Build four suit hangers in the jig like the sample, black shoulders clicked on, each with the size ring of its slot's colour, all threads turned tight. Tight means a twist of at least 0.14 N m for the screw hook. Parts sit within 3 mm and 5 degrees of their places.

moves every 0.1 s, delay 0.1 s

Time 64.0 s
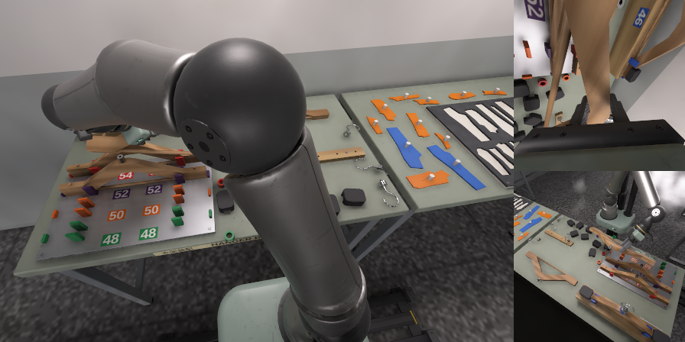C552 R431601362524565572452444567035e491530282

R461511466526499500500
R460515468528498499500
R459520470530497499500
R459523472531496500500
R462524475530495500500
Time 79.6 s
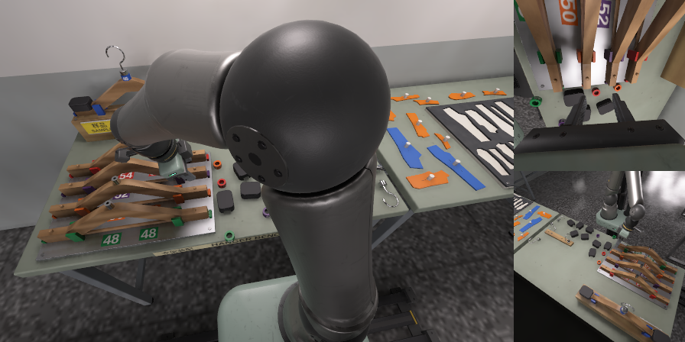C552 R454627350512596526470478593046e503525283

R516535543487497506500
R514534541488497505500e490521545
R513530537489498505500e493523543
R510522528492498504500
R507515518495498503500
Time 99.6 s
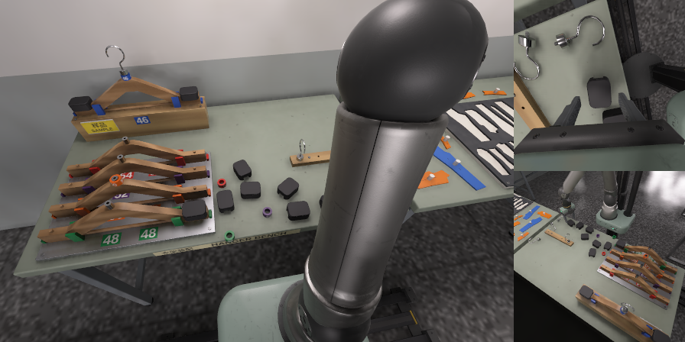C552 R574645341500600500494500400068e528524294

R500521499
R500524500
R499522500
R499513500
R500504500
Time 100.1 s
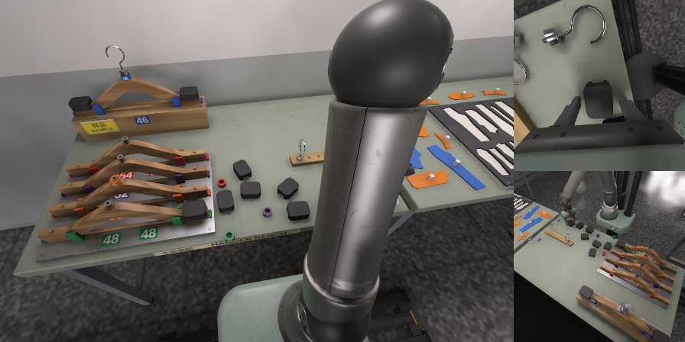C552 R573655341500600500494500400068e529528303

hold
R500500500500499500460
R500500500500499500460
R500500500500500500460
R500500500500500500490
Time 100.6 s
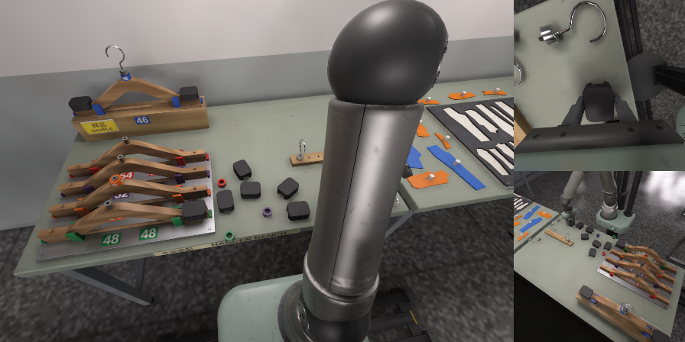C552 R573655341500600500495500400047e529528303

R500500500500500500490
R500500500500500500490
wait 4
R500490500
R498480501
R490475503
R481475507500500501500
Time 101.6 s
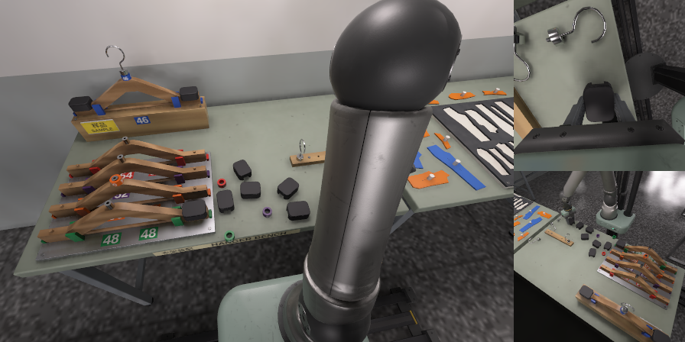C552 R572648342500600500495500400047e527525296

R469476510500499501500
R459478513500498501500
R451478516500498501500
R447477517500498502500
R446477517500498502500
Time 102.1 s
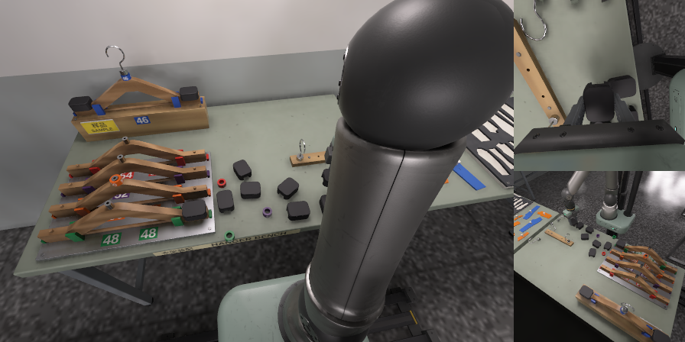C552 R549635349498600500498500400047e525521282

R446478518500498501500
R445482517500498501500
R445485517500498501500
R444489517500498500500
R443493517500498499500e475505509
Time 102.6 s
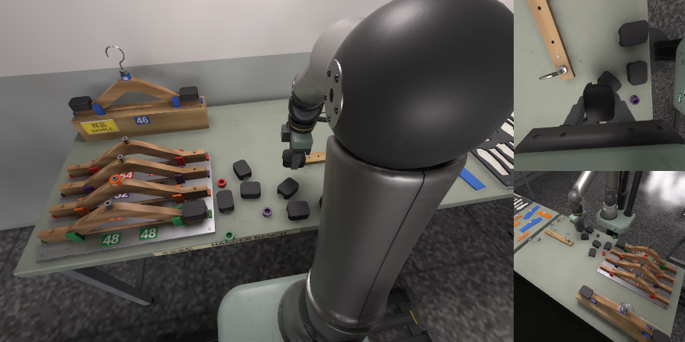C552 R518626359498600500502500400047e520521281

R443496516500497498500e470507511
R443499516500497498500
R443502517500497499500
R442505517501497499500
R442508516501497499500
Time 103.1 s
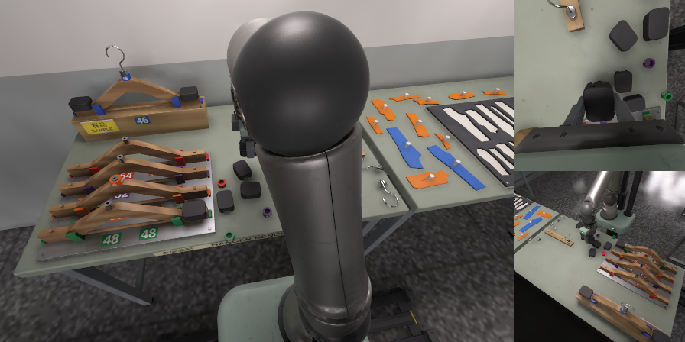C552 R487626367501600500507500400047e502527288

R443510517500496500500
R444513517500496501500
R445515517500497501500
R448516516500496501500
R453515514500496502500
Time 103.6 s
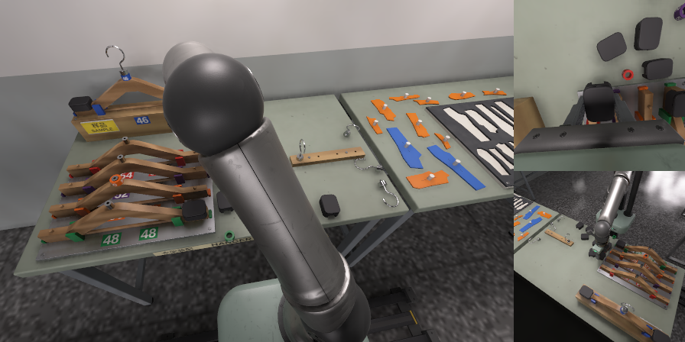C552 R456633376502600499514499401047e485539299

R464511511
R476508507501499501500
R489504504
hold
hold
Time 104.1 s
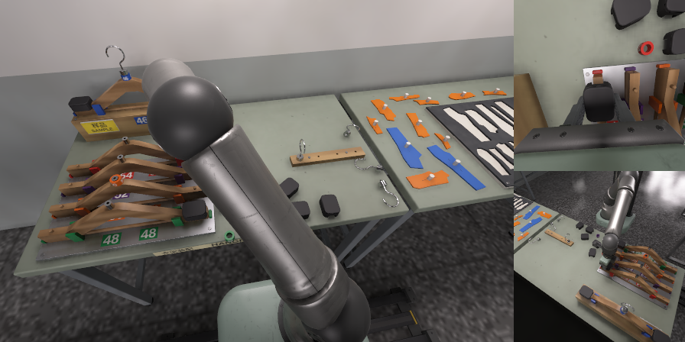C552 R445637380500600500516500401047e479545303

hold
R501508500
R501516500
R500521500
R500520500
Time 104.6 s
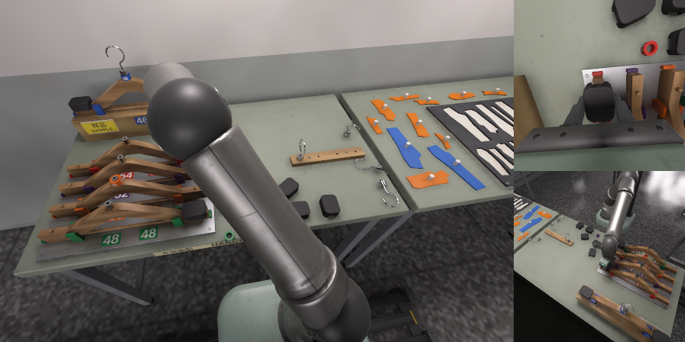C552 R445643380500600500516500401047e477547304

R500519500
R500516500
R500514500
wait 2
R500508500
R500503500
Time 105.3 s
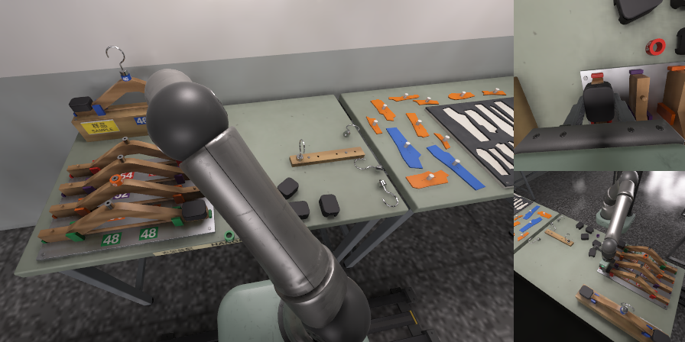C552 R445646380500600500516500401047e476548305

R500497500
R500493500e499498496
R500492500
hold
hold
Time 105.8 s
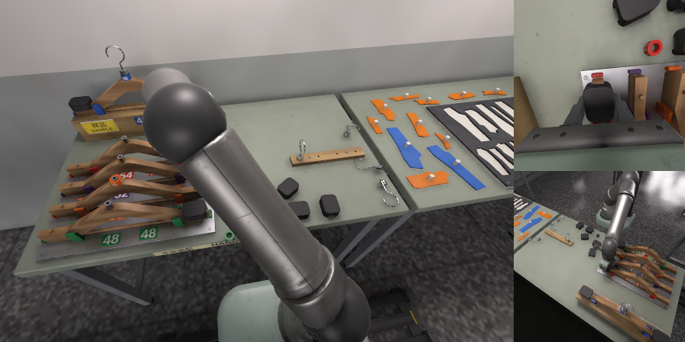C552 R445644380501600500516500401047e476548304

hold
R500503500
R500507500
hold
hold
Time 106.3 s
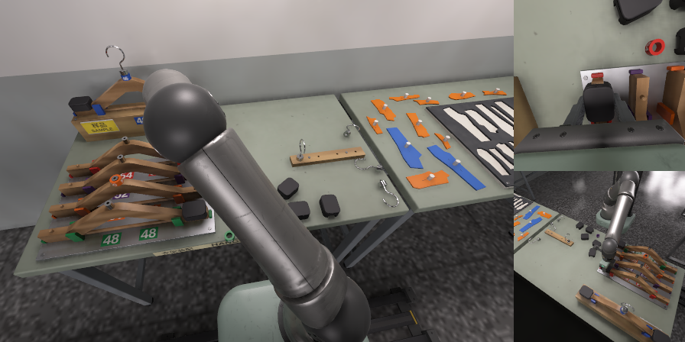C552 R445646380500600500516500401047e476548304

R500500500
hold
R500500500500500500512
hold
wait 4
R500490500
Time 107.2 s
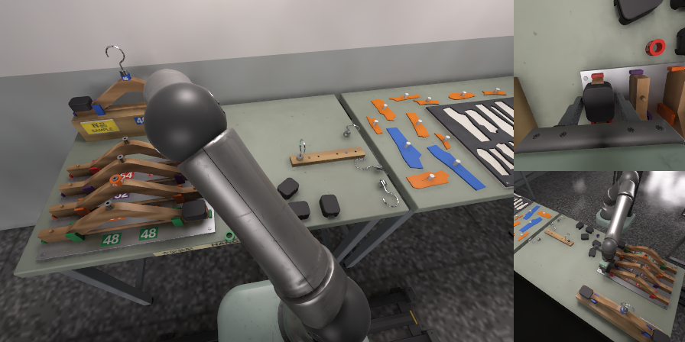C552 R445646380500600500516500401059e476548304

R500480500
R500477500
R500480500
R500488500
R500495500
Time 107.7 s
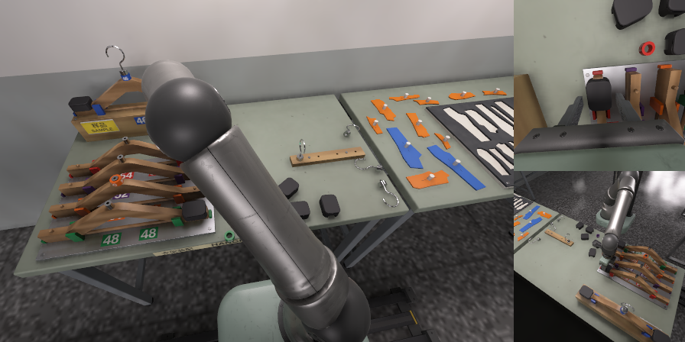C552 R445636380500600500516500401059e478545302

R500500500
hold
B500499500
B500490500
B500476500
B500465500
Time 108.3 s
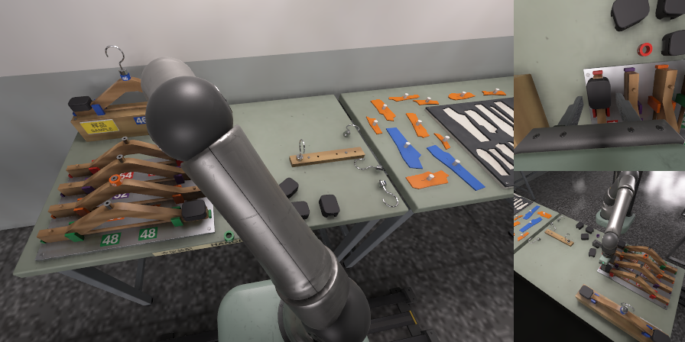C552 R445636380500600500516500401059e481545303

B500464500
B500475500
hold
hold
hold
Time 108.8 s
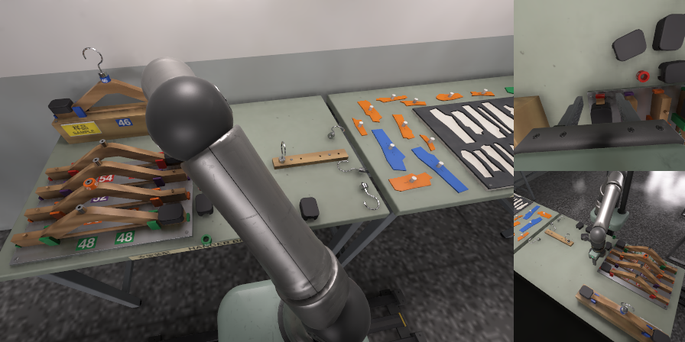C552 R445636380500600500516500401059e478545302

hold
hold
hold
R503501490500498500487
R506503477500496500500
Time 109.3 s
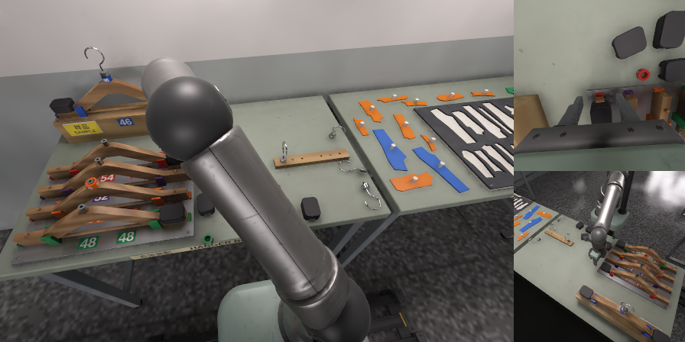C552 R446636378500600500517500402046e479544301

R509505462500494500500
R512507452500492499500
R515506444499491499500
R516506441499490500500
R516506440499489500500
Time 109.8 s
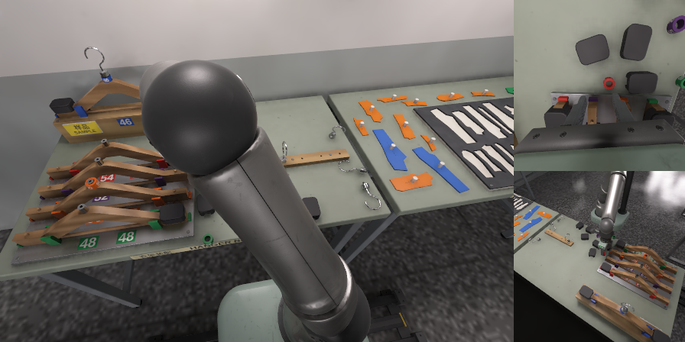C552 R452640352500600500532500405046e489531286

R516506440499489499500
R516507440500488500500
R516508441500487500500
R515509445499486500500
R513510452499487500500
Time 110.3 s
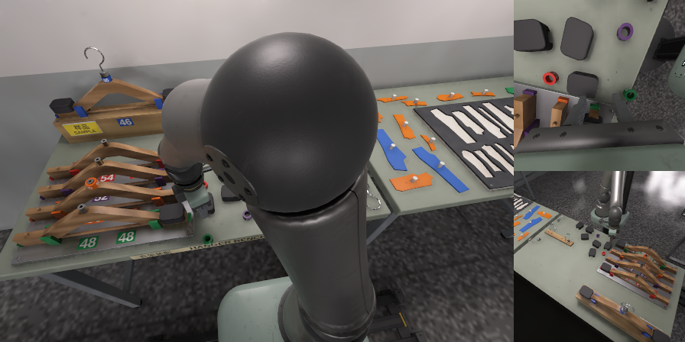C552 R461644320500600500554500416046e506522272

R510509463500489500500
R507507475500493500500
R503503488500497500500
R501501496500499500500
hold
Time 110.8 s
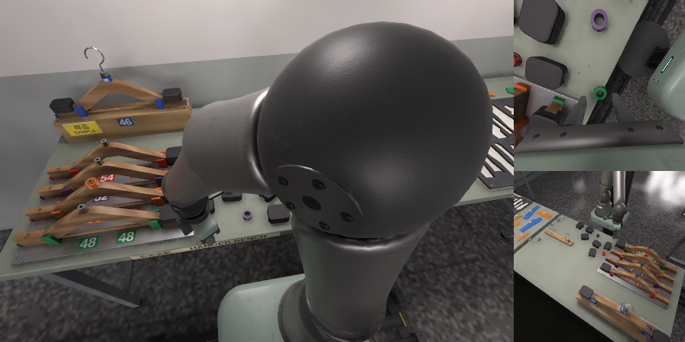C552 R464647308500600501563501423046e511521269

hold
R500508500
R500518500499500500500
R500521500
R500519500
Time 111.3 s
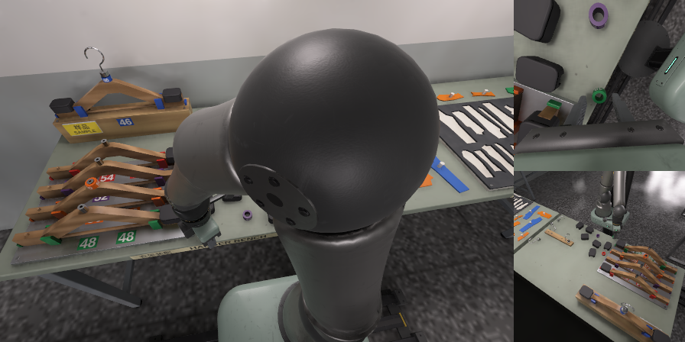C552 R464653308500600499563500423046e505522271

R500511500
hold
hold
R500500500500500500460
R500500500500500500460
